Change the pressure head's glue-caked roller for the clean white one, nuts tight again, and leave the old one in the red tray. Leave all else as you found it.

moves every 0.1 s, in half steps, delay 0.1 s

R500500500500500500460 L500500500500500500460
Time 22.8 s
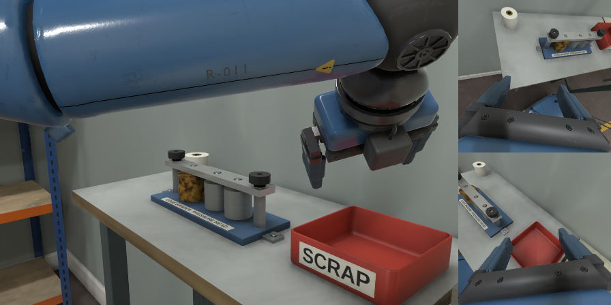C512 R540530360517563576596474500094e451495306 L428531426563577511530489405094e359491346

R498490501498502501460 L502490499503504501460
R499478503497502504460 L504476498508510503460
R494480510485514514466 L513476496523528506500
R488492521470530529500 L526488494542554513472
R481500529458544537500 L534496492555572517500
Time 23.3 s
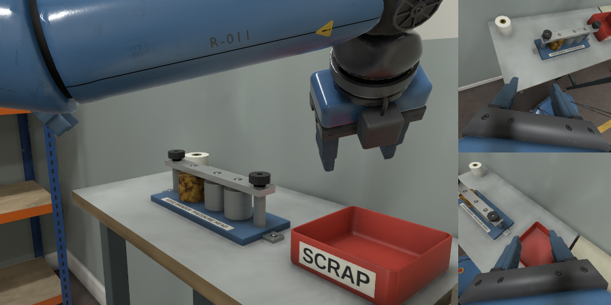C512 R538527362517573566598485492052e451495306 L431527425561578511508508401052e358492348

R480502532452554537500 L538500490558580518500
R481502529453558532500 L538500490558582518500
R484502526456556524500 L538500490558584518500
R487500520465546515500 L537500488558586518500
R489498514475534508500 L537500488556586519500
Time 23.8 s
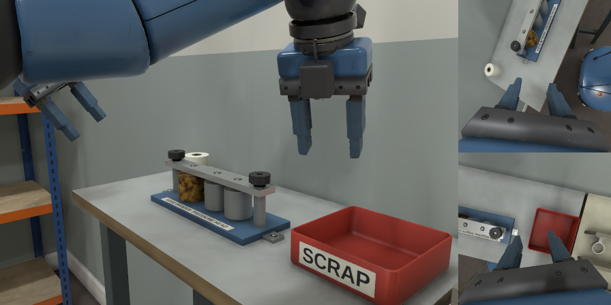C512 R534528369517596524587497451052e461495309 L441527422556582510441548435052e358493355

R492500506485520505500 L535500489554586518500
R496500502 L535500489551588517500
L537498488551588517500
L537500488551588517500
L537500488549590518500
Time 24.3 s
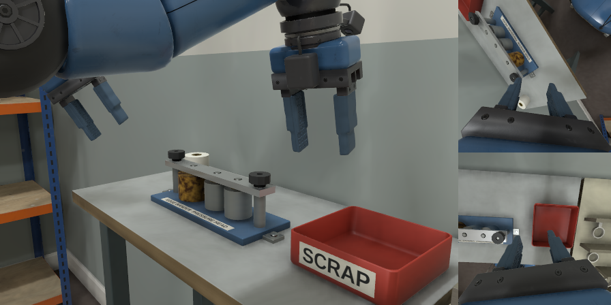C512 R533528371516598513580495441052e465494314 L451528419549587510415545527052e362494363

L538498490546592517500
L537500488545592518500
L537500488544592516500
L535500489542592517500
L536498491542594517500
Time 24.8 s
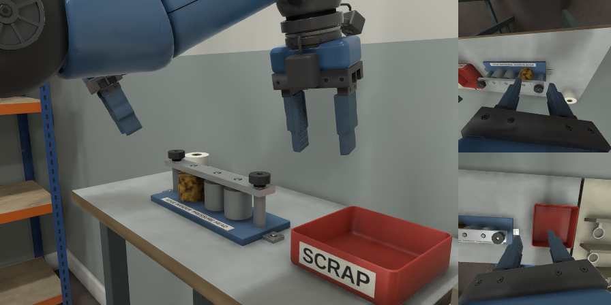C512 R533528371516598513580495441052e465494314 L461528416542590508469506595052e370495370

L538498490541594515500
L537500488538594517500
L535500489538596517500
L537498488535598516500
L537500488532596515500
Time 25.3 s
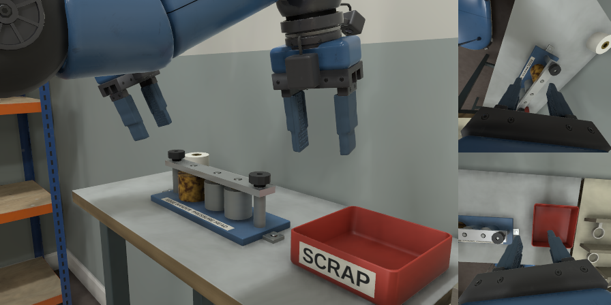C512 R533528371516598513580495441052e465494314 L471528413534594508556473578052e381494375

L537500488532596515500
L537498488532598515500
L538498490529600514500
L535500489528600515500
L535500489525598514500
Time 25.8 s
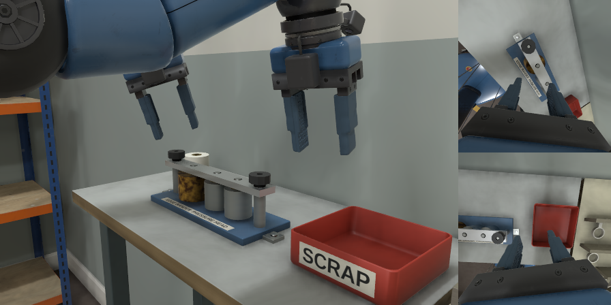C512 R533528371516598513580495441052e465494314 L482528410527596507596474491052e392491378

L535498489523596515500
L533498490522594513500
L529498490516578510500
L520498495511554508500
L510498497506532504500
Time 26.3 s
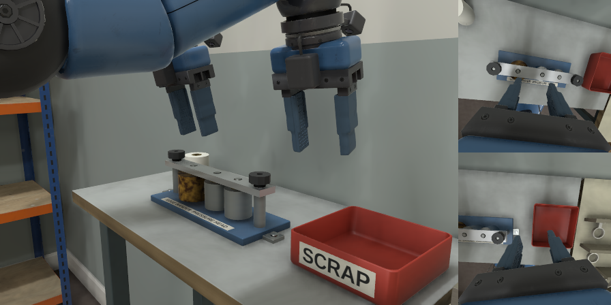C512 R533528371516598513580495441052e465494314 L491528408520598506559493420052e403488380

R500498500
L500500500500502500500
hold
R500500500
B501504498
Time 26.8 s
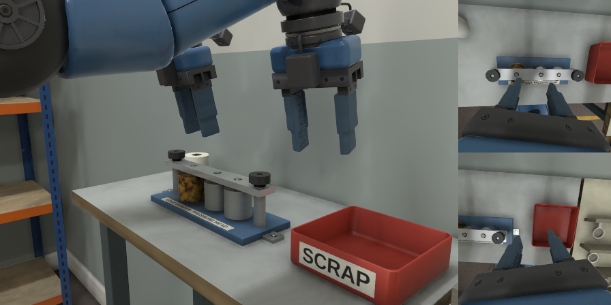C512 R533527371516598513580495441052e465494314 L491528408520598506551495414052e405487381

B505515493
B510530485
L494500505 B514543479
B516551476
B517554475
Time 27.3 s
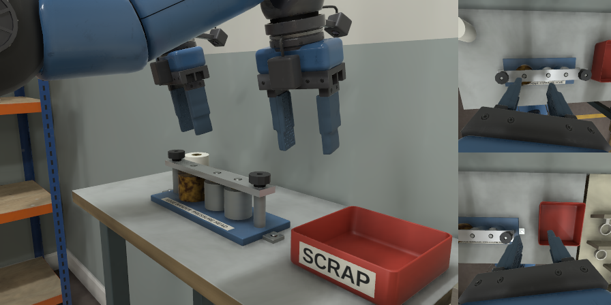C512 R527528375516598513577496437052e458494321 L487528414520598506547496412052e400487390

B517552474
B516546477
B512536481
B507522488
B503508495
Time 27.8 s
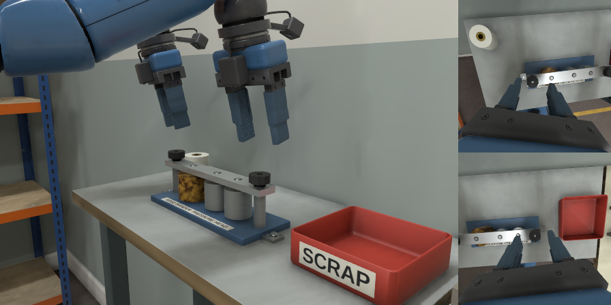C512 R514527388518598511572495431052e441494339 L479528430521598503539494408052e390487413

hold
hold
hold
hold
hold
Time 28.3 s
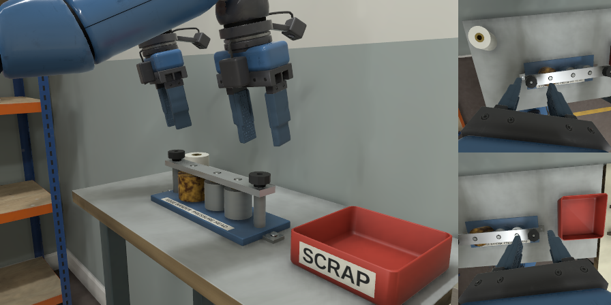C512 R515528386517598511571495430052e440494340 L479528429520598504539495408052e390487415

B500500500 E498500
E481500
E451500
E420500
E401500
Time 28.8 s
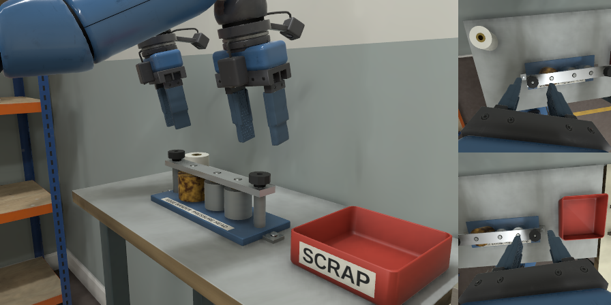C512 R515528387518598511572495430052e440494340 L479528429520598503539495408052e390487415

E402500
E425500
hold
hold
hold
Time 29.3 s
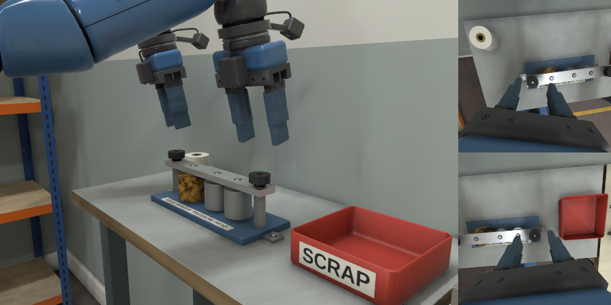C512 R515528387518598511572495430052e440494340 L479528430520598503539495408052e390487415

hold
hold
hold
hold
R497518497494502508500 L496518498500502511500
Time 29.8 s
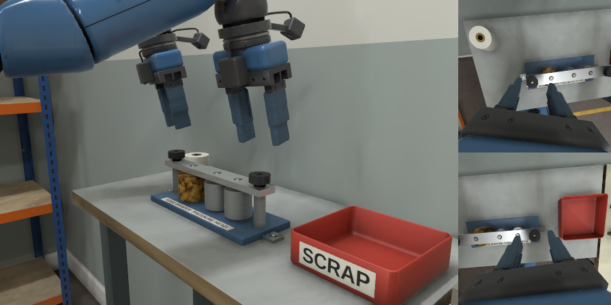C512 R515528387518598511572495430052e440494340 L479528429520598503539495408052e390487415

R495538496489504519500 L495538498496504523500
R495552496487504525500 L495552498495504526500
R496558494486504522500 L494558499496504524500
R497550497492504514500 L496550500497504516500
R498534499 L498534499
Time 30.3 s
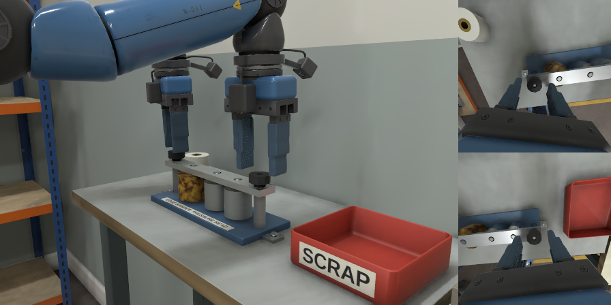C512 R514540386501600500570500428052e446493344 L478540429501600500536499407052e397483416

R496516498500500500500 L498516499
L496502498
hold
hold
hold
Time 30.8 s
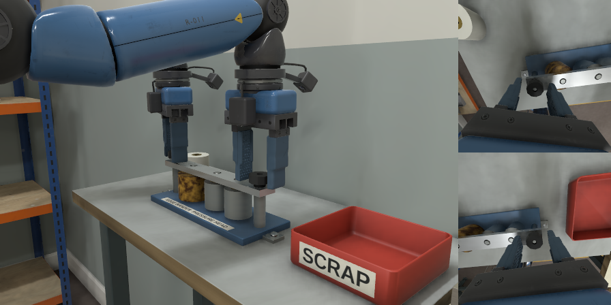C512 R513543386500600500569500428052e446493344 L477543429500600499536499407052e398482416

hold
hold
hold
hold
R500500500
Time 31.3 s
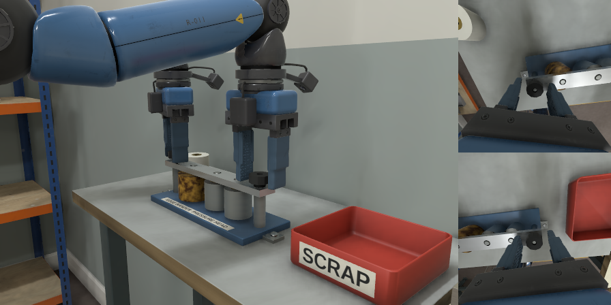C512 R514543386500600500569500428052e446493344 L477543429500600499536499407052e398482416

R500500500500500500460 L500500500502498501460
R499500502500498500460 L500500500502498501460
R499500502500494500460 L501498498500494500460
R498500499500488500460 L501498498500488500500
R498500499500474500466 L500500500500476500460
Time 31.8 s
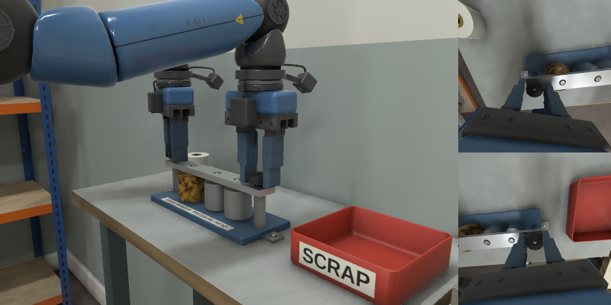C512 R514543386500600500572500430031e446493344 L477543429500600500539500408033e398482416

R498500499500454500500 L500500500500454500500
R498500499500430500500 L500500500500430500500
R498500499500408500500 L500500500500408500500
R498500499500396500500 L500500500500396500500
R498500499500392500500 L500500500500392500500
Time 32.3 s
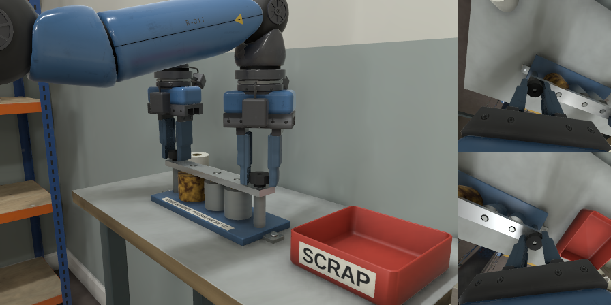C512 R513543386500600500599500485031e446493344 L477543429500600500586500448030e399482416

R500500500500392500500 L500500500500392500500
R500500500500392500500 L498500499500392500500
R500500500500394500500 L498500499500392500500
R500500500500392500500 L498500499500392500500
R500500500500392500500 L498500499500392500500
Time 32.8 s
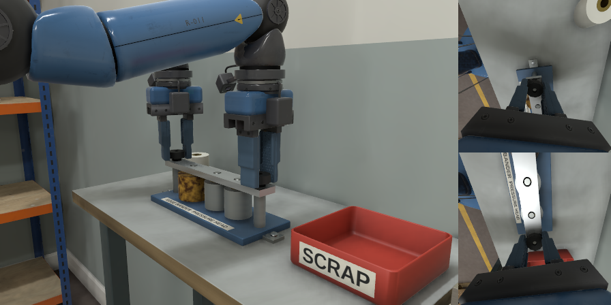C512 R513543386500600500556500583031e446493344 L478543429500600500583500555030e399482416

R500500500500392500500 L498500499500392500500
R500500500500392500500 L498500499500392500500
R500500500500392500500 L498500499500394500500
R500500500500392500500 L498500499500392500500
R502500501500392500500 L498500499500392500500
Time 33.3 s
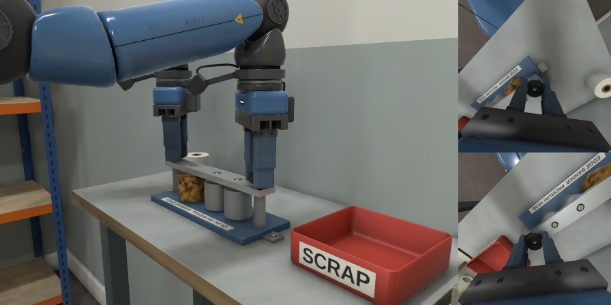C512 R513543386500600500467500595031e446493344 L478543429500600500507500600030e398482416

R502500501500392500500 L498500499500392500500
R502500501500392500500 L498500499500392500500
R499500502500392500500 L498500499500392500500
R499500502500392500500 L498500499499392502500
R499500502500392500500 L498500499499392502500
